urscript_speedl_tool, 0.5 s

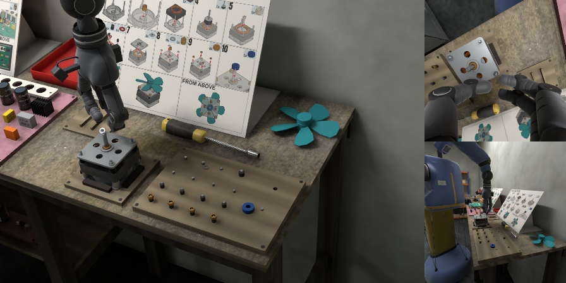R -256 688 963, 0 100 -1, -54 0 84, 12, tips 0 -18 159, 15 17 161, -15 17 160. Camera 766, -5 62 79, 100 7 0

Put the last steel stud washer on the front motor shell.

speedl(in_tool([-0.002, -0.001, 0.001, 0.00, 0.00, 0.00]), a=5)
rq_move(235)
set_thumb([0.000, 0.000, 0.000])
set_index([0.000, 0.000, 0.000])
set_middle([0.000, 0.000, 0.000])
